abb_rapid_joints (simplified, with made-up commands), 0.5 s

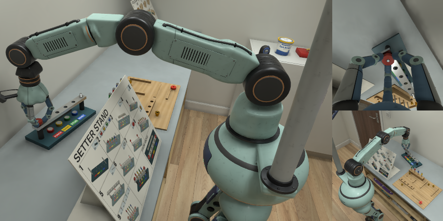R joints -5 66 43 -1 66 79, 689 57 98, 1 -1 -100, 28 -96 1, 23, tips 0 -19 146, 18 9 146, -16 10 146. Torso joints 317. Base. Camera 172 728 688, 10 -83 -56, -98 -18 10
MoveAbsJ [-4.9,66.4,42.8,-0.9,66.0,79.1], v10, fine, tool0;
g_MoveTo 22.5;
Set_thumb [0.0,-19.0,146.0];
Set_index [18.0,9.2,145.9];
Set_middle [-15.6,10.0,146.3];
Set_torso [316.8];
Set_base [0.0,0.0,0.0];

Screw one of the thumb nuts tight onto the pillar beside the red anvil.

MoveAbsJ [-5.0,66.5,42.3,-1.4,66.3,102.5], v10, fine, tool0;
g_MoveTo 7.5;
Set_thumb [0.0,-1.9,138.0];
Set_index [-5.0,-1.8,132.9];
Set_middle [6.4,-3.0,133.3];
Set_base [0.1,0.0,0.0];
